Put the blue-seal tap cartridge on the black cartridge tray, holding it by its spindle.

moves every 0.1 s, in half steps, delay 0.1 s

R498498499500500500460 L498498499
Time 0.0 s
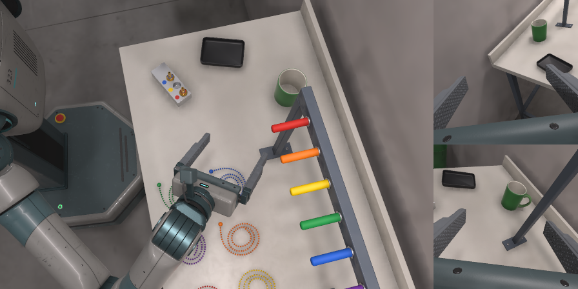C573 R514711313542551575590482461128e441740227 L483695475573545449440509421128e357696529

R494500505499502502460
R484502516498506503460
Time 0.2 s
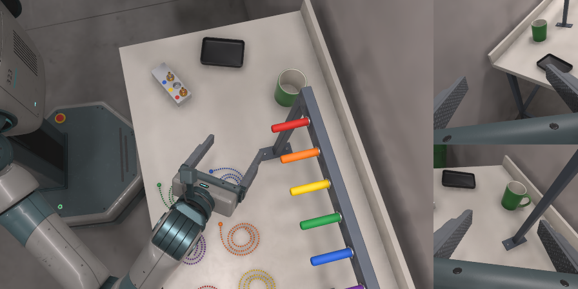C573 R514711313542551575590482461092e441740227 L483695475573545449440509421128e357696529

R468504534494512508462
R456508552492518514500
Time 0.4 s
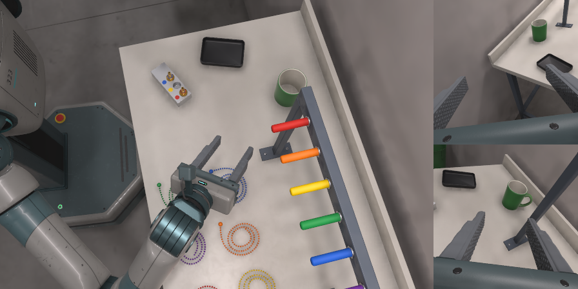C573 R512711314543552574590483460053e441740227 L483695475573545449440509421128e357696529

R442512571489524519500
R430516585487528522500
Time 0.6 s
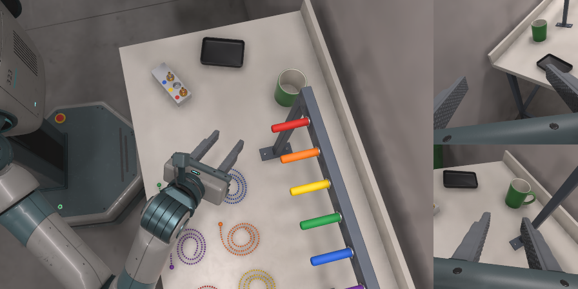C573 R508712320545557569588487454050e444738228 L483695475573545449440509421128e357696529

R421516594485530524500
R418518599486532527500
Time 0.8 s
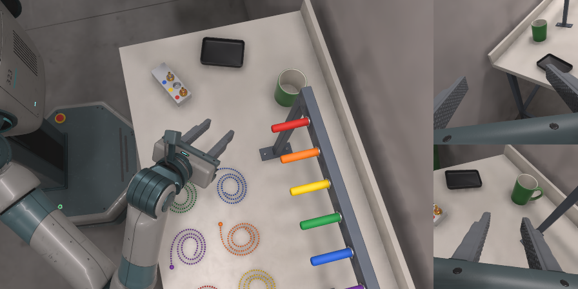C573 R503714326547561564585489448050e447736230 L483695475573545450440509421128e357696529

R418520599486534527500e602436597
R418522599486534527500e598406594
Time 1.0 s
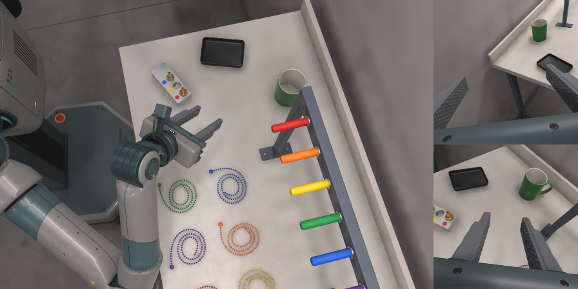C573 R496715335547567557581493441050e454732236 L483695475573545450440509421128e357696529

R418526599484534526500e592378592
R417528596484534526500e584362596
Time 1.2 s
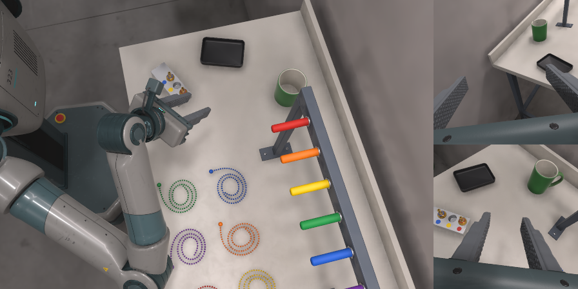C573 R490717343547573549575496434050e463726244 L483696475573545449440509421128e357696529

R419534597487528522500e571366600
R422536599491520516500e555372598
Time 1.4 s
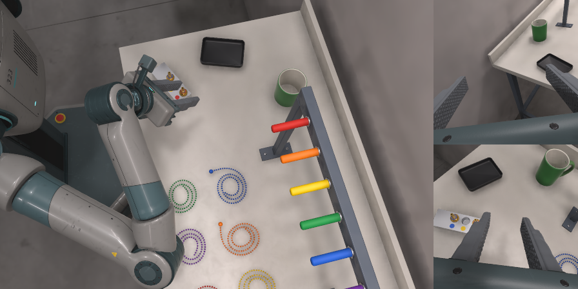C573 R483720351546578542568498427050e470715252 L483695475573545449440509421128e357696529

R428544598e545410606
R432554599498504506500e537436610
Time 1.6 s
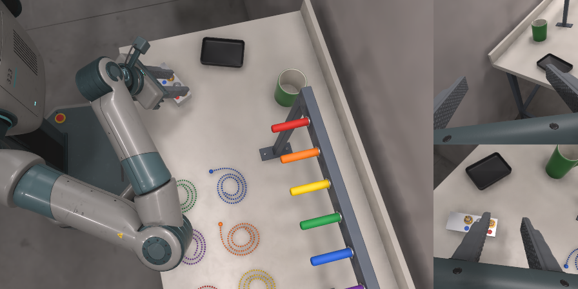C573 R476724362546581536564499423050e477699265 L483696475573545449440509421128e357696529

R443564590e531470598
R460570577e523504588
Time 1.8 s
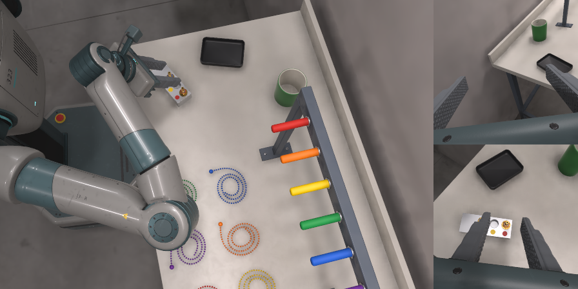C573 R471729370545582535563499422050e480696275 L483696475573545449440509421128e357696529

R475566556e516530563
R488554534e507540539
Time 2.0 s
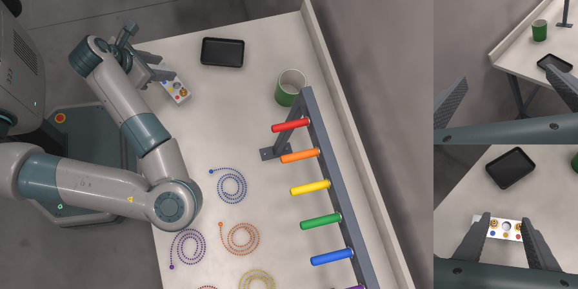C573 R469734375545582535563499422050e481696278 L483695475573545449440509421128e357696529

R497536518e503528517
Re501520506
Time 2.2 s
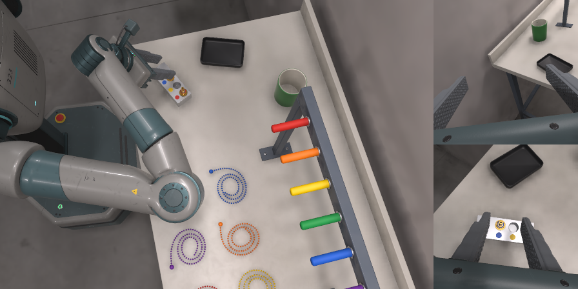C573 R468738377544582536563499423050e482699282 L483696475573545449440509421128e357696529

hold
hold
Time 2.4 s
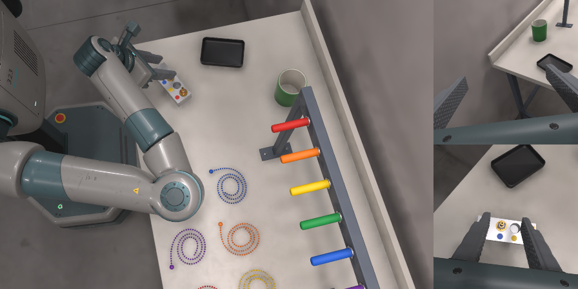C573 R469740378544582536563500423050e482700283 L483695475573545449440509421128e357696529

hold
hold
hold
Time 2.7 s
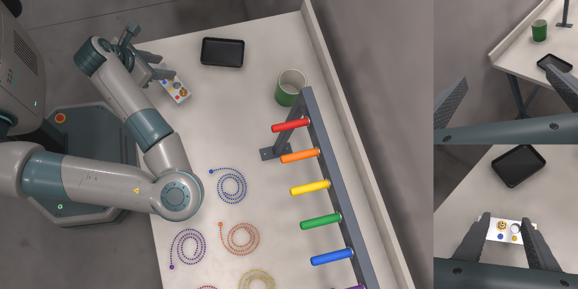C573 R469740378544582536563500423050e482701283 L483695475573545449440509421128e357696529

R498498496
R496498495
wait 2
